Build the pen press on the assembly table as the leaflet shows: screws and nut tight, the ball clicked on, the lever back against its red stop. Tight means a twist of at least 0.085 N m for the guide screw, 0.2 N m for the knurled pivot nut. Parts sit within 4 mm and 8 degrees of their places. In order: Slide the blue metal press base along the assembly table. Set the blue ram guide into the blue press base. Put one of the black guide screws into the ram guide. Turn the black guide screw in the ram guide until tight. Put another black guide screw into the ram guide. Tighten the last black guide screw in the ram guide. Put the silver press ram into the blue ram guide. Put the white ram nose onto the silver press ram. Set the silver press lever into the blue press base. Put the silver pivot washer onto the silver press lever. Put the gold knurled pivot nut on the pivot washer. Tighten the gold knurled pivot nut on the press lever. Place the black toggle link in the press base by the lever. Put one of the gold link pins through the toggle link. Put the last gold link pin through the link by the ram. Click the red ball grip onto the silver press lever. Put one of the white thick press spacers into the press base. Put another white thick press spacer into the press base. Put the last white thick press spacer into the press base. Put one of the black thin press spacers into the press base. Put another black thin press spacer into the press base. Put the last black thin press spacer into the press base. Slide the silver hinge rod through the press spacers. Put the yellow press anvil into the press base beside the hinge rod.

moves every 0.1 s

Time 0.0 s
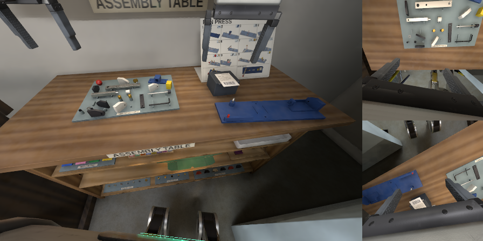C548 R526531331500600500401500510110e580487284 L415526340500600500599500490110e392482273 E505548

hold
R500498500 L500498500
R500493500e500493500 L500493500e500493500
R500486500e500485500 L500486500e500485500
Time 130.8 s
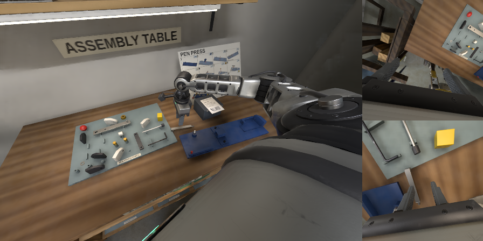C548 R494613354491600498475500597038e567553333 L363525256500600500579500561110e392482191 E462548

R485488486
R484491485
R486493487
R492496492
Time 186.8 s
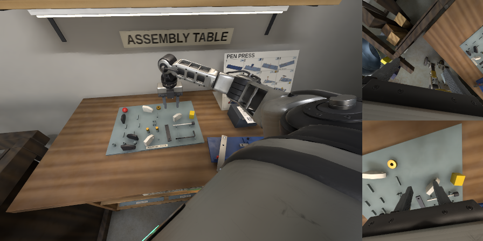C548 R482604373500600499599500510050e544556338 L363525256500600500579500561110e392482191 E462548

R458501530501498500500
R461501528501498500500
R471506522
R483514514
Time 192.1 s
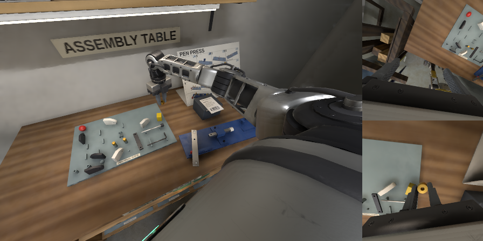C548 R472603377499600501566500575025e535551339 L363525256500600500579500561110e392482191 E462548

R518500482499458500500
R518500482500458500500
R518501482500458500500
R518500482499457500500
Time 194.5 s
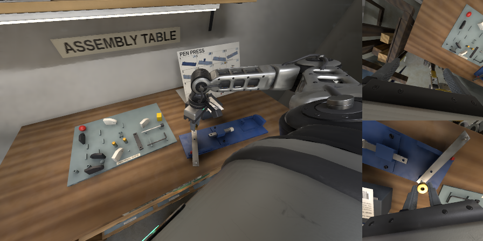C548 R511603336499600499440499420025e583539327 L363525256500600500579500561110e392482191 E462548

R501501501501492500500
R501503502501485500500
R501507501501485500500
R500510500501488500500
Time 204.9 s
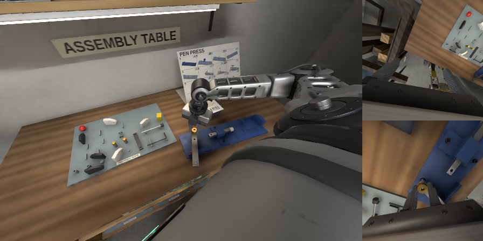C548 R512611337499600500582501443024e583544326 L363525256500600500579500561110e392482191 E462548

R500500500500554500500
R500500500499555500500
R500500500499551500512
R500500500500531499500
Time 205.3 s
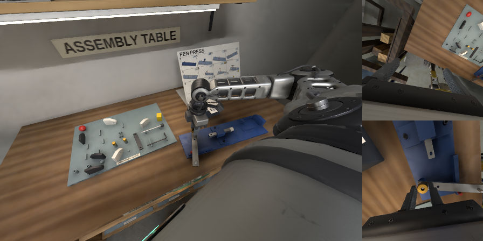C548 R512611337499600501520501402036e583545326 L363525256500600500579500561110e392482191 E462548

R500500500500511499500
hold
R500500500500496501500
R500500500500476501500
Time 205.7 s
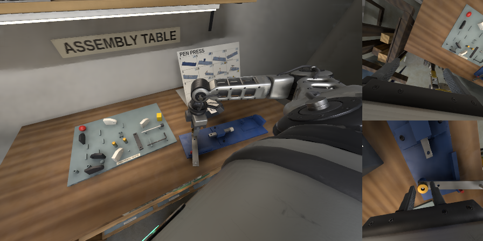C548 R512611337499600501523501403036e583545326 L363525256500600500579500561110e392482191 E462548

R500500500500456500500
R500500500500447500500
R500500500500446500500
R500500500500446500500
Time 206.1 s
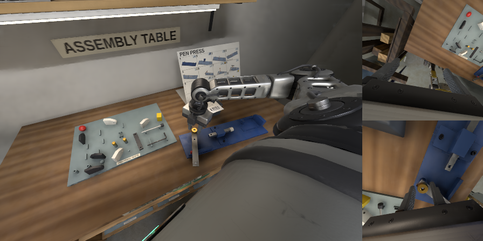C548 R512611337499600500580501439036e583545326 L363525256500600500579500561110e392482191 E462548

R500500500500446500500
R500500500500445500500
R500500500501445501500
R500500500501446501500
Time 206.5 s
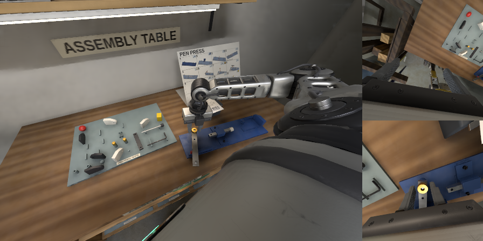C548 R512611337499600499596502528036e583545326 L363525256500600500579500561110e392482191 E462548

R500500500500446500500
R500500500500445500500e499496502
R500500500500445500500
R500500500500446500500
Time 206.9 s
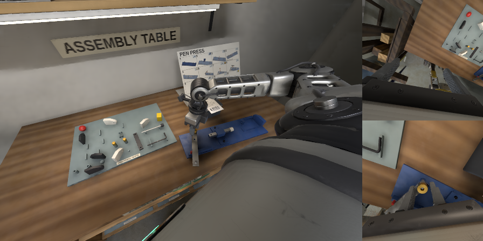C548 R512611337500600499543501590036e582543327 L363525256500600500579500561110e392482191 E462548

R500500499500446500500
R500500500500446501500
R500500500500445501500
R500500500500445500500
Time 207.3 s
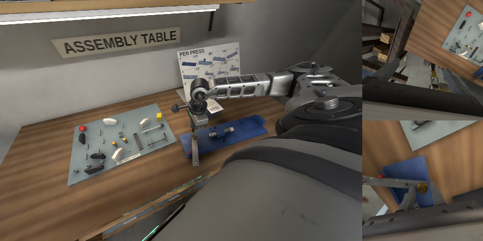C548 R512611337500600499463501593036e582543327 L363525256500600500579500561110e392482191 E462548

R500500500500446500500
R500500500500446500500
R500500500500446501500
R500500500500445501500
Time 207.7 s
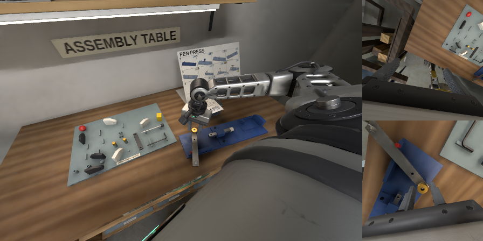C548 R512611337500600499406500535036e582543327 L363525256500600500579500561110e392482191 E462548

R500500500500445500500
R500500500501446500500
R500500500500446500500e500494502
R500500501500446500500
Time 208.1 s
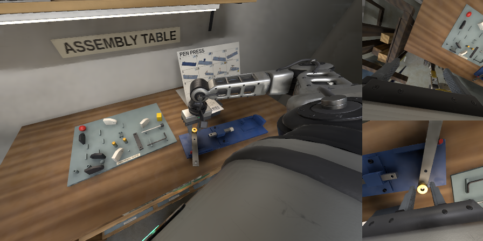C548 R512611337500600500411500454036e582542327 L363525256500600500579500561110e392482191 E462548

R500500501500446500500
R500500500500445500500
R500500500500449501500
R500500500500469500500
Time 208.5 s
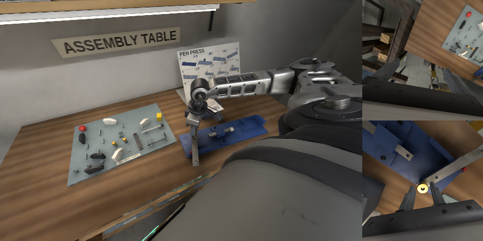C548 R512611337499600500467500406036e582541327 L363525256500600500579500561110e392482191 E462548

R500500500500489500500
R500500500
hold
R500500499500501500464
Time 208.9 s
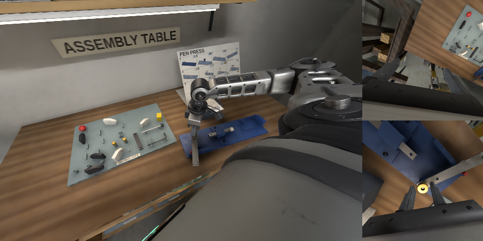C548 R512611337499600500471500404036e582541327 L363525256500600500579500561110e392482191 E462548

hold
R500500500
hold
R500500500500504500500
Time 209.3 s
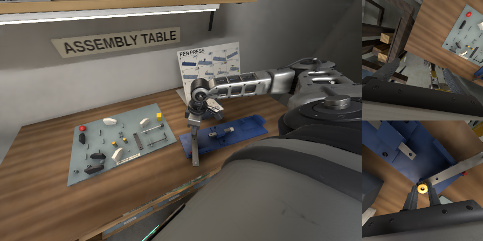C548 R512611337499600500470500405024e582541327 L363525256500600500579500561110e392482191 E462548

R500500500500523500500
R500500500500543499500
R500500500500552499500
R500500500500554500500
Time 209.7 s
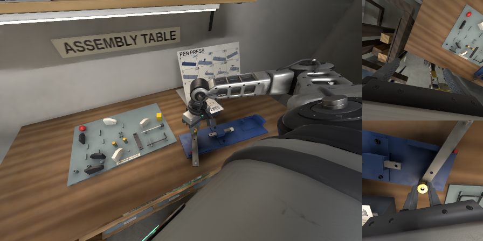C548 R512611337500600500419500442024e582542327 L363525256500600500579500561110e392482191 E462548

R500500500500555500500
R500500500500555499500
R500500500500555500500
R500500500500554500500
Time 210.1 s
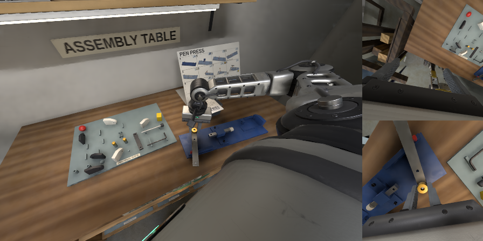C548 R512611337500600500402500521024e582543327 L363525256500600500579500561110e392482191 E462548

R500500500499554499500
R500500500499555500500
R500500500500555500500
R500500500500554499500e499499501
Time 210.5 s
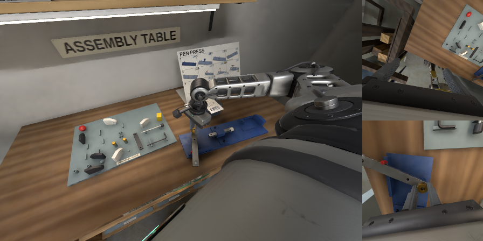C548 R512611337500600499450501586024e582543327 L363525256500600500579500561110e392482191 E462548

R500500500500554499500
R500500500499555500500
R500500500499555500500
R500500500499554499500
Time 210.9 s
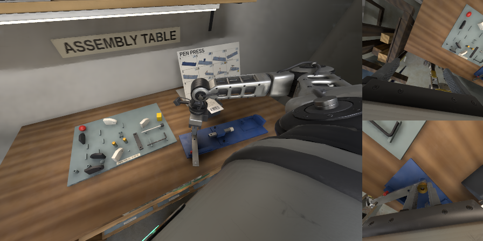C548 R512611337499600499530501595024e582543326 L363525256500600500579500561110e392482191 E462548

R500500500499554499500
R500500500500555500500
R499500500500555500500
R500500500500554500500
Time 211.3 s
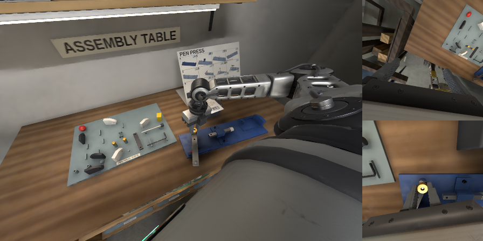C548 R512611336499600499591501542024e582544326 L363525256500600500579500561110e392482191 E462548

R500500500500554500500
R500500500500555500500e500499500
R500500500499555500500
R500500500499554500500
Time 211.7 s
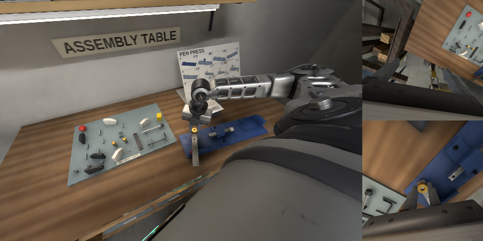C548 R512611336498600500592501461024e583544326 L363525256500600500579500561110e392482191 E462548

R500500500500554500500
R500500500500555499500
R500500500499555499500
R500500500499551500512
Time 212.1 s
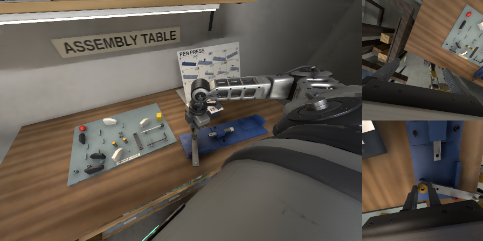C548 R512611337499600500534501406024e583546326 L363525256500600500579500561110e392482191 E462548

R500500500500531500500
R500500500500511500500
hold
R500500500499496500500
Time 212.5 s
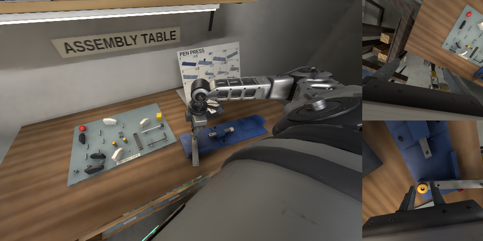C548 R512611337499600500516501401036e583546325 L363525256500600500579500561110e392482191 E462548

R500500500500476500500
R500500500500456500500
R500500500500447500500e499495502
R500501500500446500500
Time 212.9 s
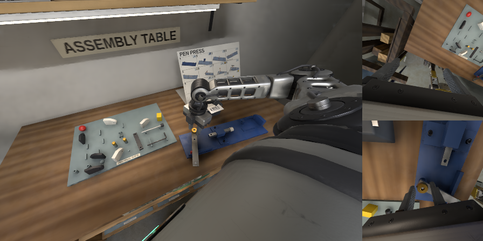C548 R512611337499600500573501432036e583545326 L363525256500600500579500561110e392482191 E462548

R500500500501446500500
R500500500500445500500
R500500500500445500500
R500500500500446501500
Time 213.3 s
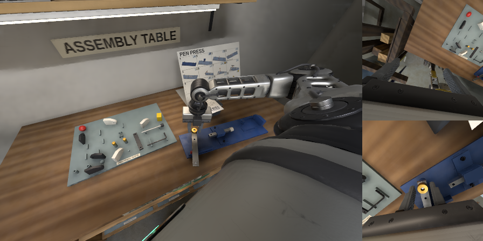C548 R512611336499600499600501508036e582545326 L363525256500600500579500561110e392482191 E462548

R500500500500446501500
R500500500500446500500
R500500500500445500500
R500500500500445501500
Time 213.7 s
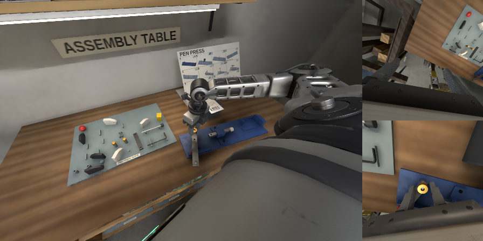C548 R512611337500600499561501579036e582544326 L363525256500600500579500561110e392482191 E462548

R500500500500446501500
R500500500500446501500
R500500500500445500500
R500500500501445500500
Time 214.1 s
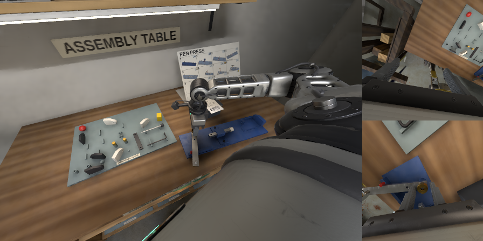C548 R512611337500600499483501598036e582544327 L363525256500600500579500561110e392482191 E462548

R500500500501446501500e498495502
R500500500500446500500
R500499500500446500500
R501500500500446500500
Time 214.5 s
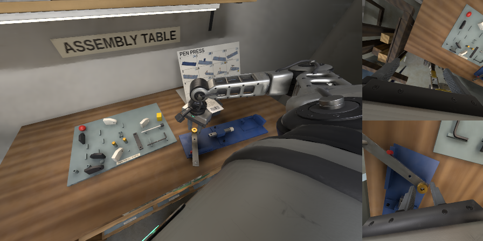C548 R512611336500600499416500554036e582542327 L363525256500600500579500561110e392482191 E462548

R501500500500445500500
R500500500500445500500
R500500500500446500500
R500500500500446500500
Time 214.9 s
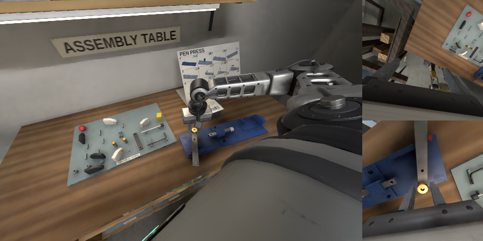C548 R512611336500600500404500474036e582542327 L363525256500600500579500561110e392482191 E462548

R500500500500446500500
R500500500500445500500
R500500501500445501500
R500500500500450501500
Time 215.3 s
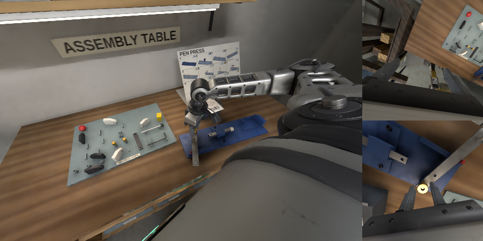C548 R512611337499600500454500411036e582542327 L363525256500600500579500561110e392482191 E462548

R500500500500469500500
hold
R500500500500498500500
hold
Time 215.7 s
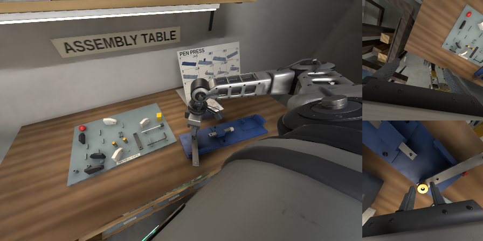C548 R512611337499600500472500404036e582541327 L363525256500600500579500561110e392482191 E462548

hold
R500500500500501500464
hold
hold
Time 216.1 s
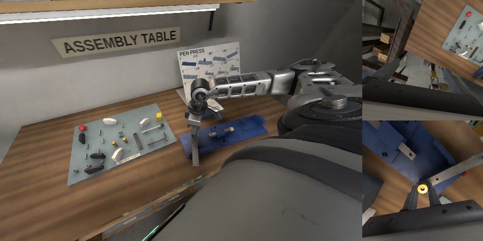C548 R512611337499600500471500404024e582541327 L363525256500600500579500561110e392482191 E462548

hold
R500500500500504500500
R500500500500523500500
R500500500500543499500
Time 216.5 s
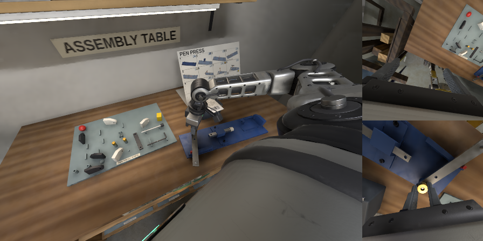C548 R512611337499600500449500414024e582542327 L363525256500600500579500561110e392482191 E462548

R500500500500552499500e499500501
R500500500500554500500
R500500500500555500500
R500500500500555499500
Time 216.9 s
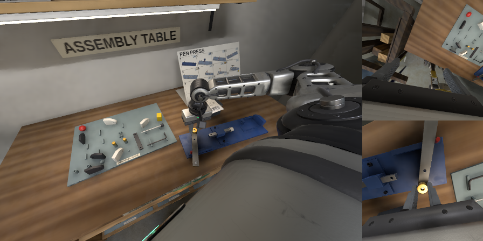C548 R512611337500600500402500480024e582542327 L363525256500600500579500561110e392482191 E462548

R500500500500554499500
R500500500500554500500
R500500500500555500500
R500500500499555500500
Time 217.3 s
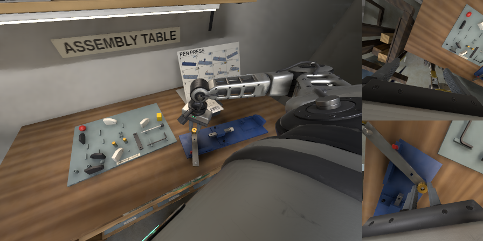C548 R512611337500600500419500559024e582543327 L363525256500600500579500561110e392482191 E462548

R500500500499554500500e498498501
R500500500499554499500
R500500500499555499500
R500501500500555499500
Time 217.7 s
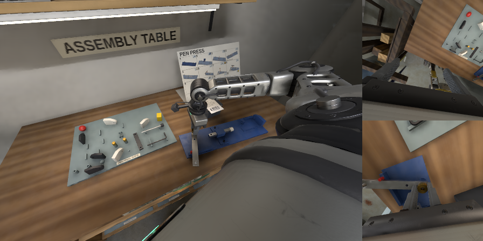C548 R512611337500600499489501599024e582543327 L363525256500600500579500561110e392482191 E462548

R500501500500554500500
R500501500499554500500
R500500500499555500500
R500500500499555500500
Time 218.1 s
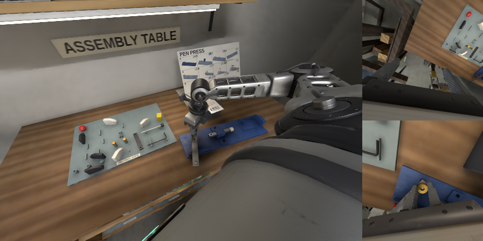C548 R512611337499600499566501575024e582544326 L363525256500600500579500561110e392482191 E462548

R500500500499555500500
R500500500499554500500
R500500500500554500500
R500500500500555500500
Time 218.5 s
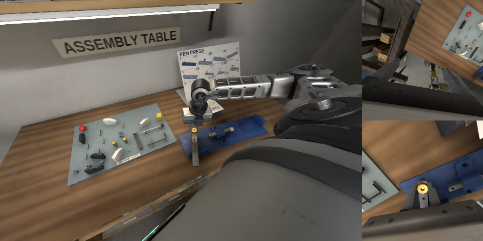C548 R512611337499600500600501502024e583545326 L363525256500600500579500561110e392482191 E462548

R500500500499555500500
R500500500499554500500e499498501
R500501500500554499500
R500501500500555499500
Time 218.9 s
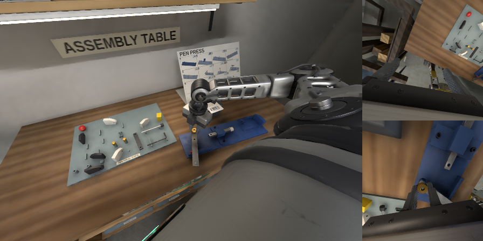C548 R512611337499600500569501427024e583544326 L363525256500600500579500561110e392482191 E462548

R500501500499555500500
R500501500499551500512
R500500500499531500500
R500500500500507500500
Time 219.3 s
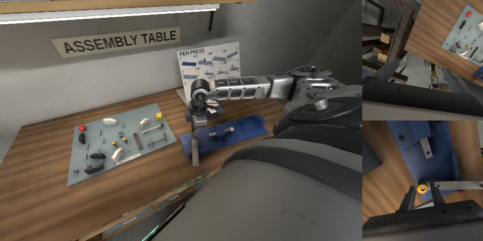C548 R512611337499600500517500401036e583545326 L363525256500600500579500561110e392482191 E462548

R500500500500479500500
R500500500500456500500
R500500500500447500500
R500500500500446500500
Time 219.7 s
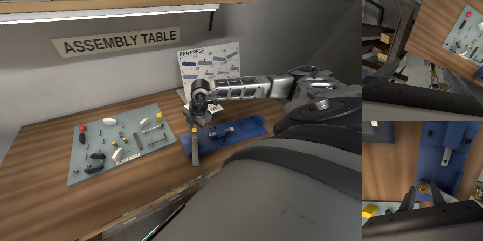C548 R512611337499600500573500431036e583545326 L363525256500600500579500561110e392482191 E462548

R500500500500445500500
R500500500500445501500
R500500500500445501500
R500500500501446501500
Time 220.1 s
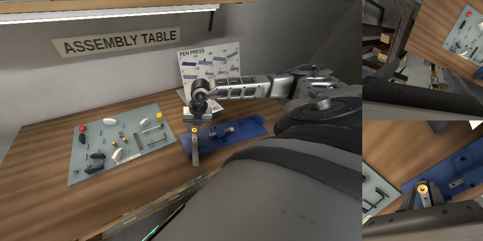C548 R512611337499600499600501508036e583545326 L363525256500600500579500561110e392482191 E462548

R500500500501446500500
R500500500500445500500e498497502
R500500500500445500500
R500500500500446501500
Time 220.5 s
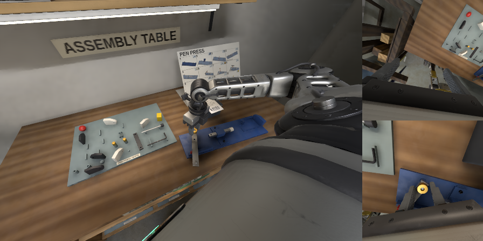C548 R512611337499600499561501579036e582544326 L363525256500600500579500561110e392482191 E462548

R500500499500446501500
R500500500500446500500
R500500500501445500500
R500500500500445500500
